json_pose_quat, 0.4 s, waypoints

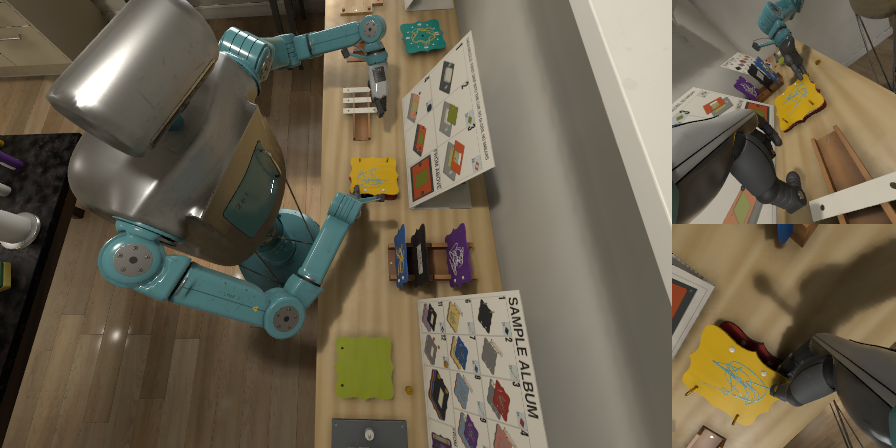R 353 158 862, -19 89 -43, 9 -41 -91, 3, tips 15 37 125, 22 55 125, 5 56 124. L 332 437 903, 6 -6 -100, -54 84 -8, 29, tips 16 -15 109, 16 -75 108, 6 -44 74. Base. Camera 472 -216 1718, -16 28 -95, 94 32 -6
{"right": {"position": [0.353, 0.158, 0.862], "rotation": [0.533, -0.839, -0.090, 0.055], "gripper": 0.003, "thumb": [0.015, 0.037, 0.125], "index": [0.022, 0.055, 0.125], "middle": [0.005, 0.056, 0.124]}, "left": {"position": [0.332, 0.437, 0.903], "rotation": [0.020, -0.281, 0.959, -0.038], "gripper": 0.029, "thumb": [0.016, -0.015, 0.109], "index": [0.016, -0.075, 0.108], "middle": [0.006, -0.044, 0.074]}, "base": [0.000, 0.000, 0.000]}

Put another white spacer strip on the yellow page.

{"right": {"position": [0.356, 0.143, 0.861], "rotation": [0.462, -0.881, -0.094, 0.048], "gripper": 0.014, "thumb": [0.015, 0.032, 0.124], "index": [0.022, 0.061, 0.125], "middle": [0.005, 0.060, 0.126]}, "left": {"position": [0.280, 0.465, 0.890], "rotation": [0.002, -0.174, 0.985, -0.004], "gripper": 0.022, "thumb": [0.016, -0.020, 0.107], "index": [0.016, -0.071, 0.107], "middle": [0.007, -0.044, 0.074]}}
